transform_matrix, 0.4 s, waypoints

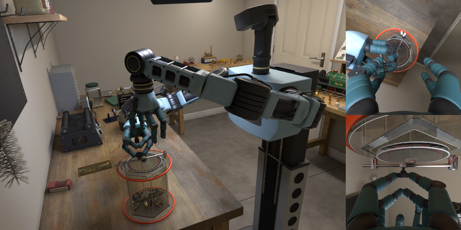R 571 49 237, 16 93 -35, -99 16 -1, 20, tips 19 -18 130, 19 18 130, -19 6 126, -19 -6 126. L 538 74 305, 0 0 -100, -41 91 0, 81, tips 18 48 131, 19 -49 132, -19 -48 131, -19 48 132. Base. Camera 698 757 642, -31 -87 -38, -93 36 -6
right matrix: -0.043 -0.987 0.155 0.571 -0.344 0.160 0.925 0.049 -0.938 -0.013 -0.347 0.237; gripper: 0.020; thumb: 0.019 -0.018 0.130; index: 0.019 0.018 0.130; middle: -0.019 0.006 0.126; ring: -0.019 -0.006 0.126
left matrix: -0.912 -0.411 0.002 0.538 -0.411 0.912 -0.002 0.074 -0.001 -0.003 -1.000 0.305; gripper: 0.081; thumb: 0.018 0.048 0.131; index: 0.019 -0.049 0.132; middle: -0.019 -0.048 0.131; ring: -0.019 0.048 0.132
base: 0.000 0.000 0.000

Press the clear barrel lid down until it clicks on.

right matrix: -0.042 -0.987 0.155 0.566 -0.344 0.160 0.925 0.049 -0.938 -0.014 -0.346 0.238; gripper: 0.005; thumb: 0.019 -0.004 0.125; index: 0.019 -0.006 0.120; middle: -0.019 -0.003 0.122; ring: -0.019 0.002 0.122
left gripper: 0.080; thumb: 0.018 0.048 0.132
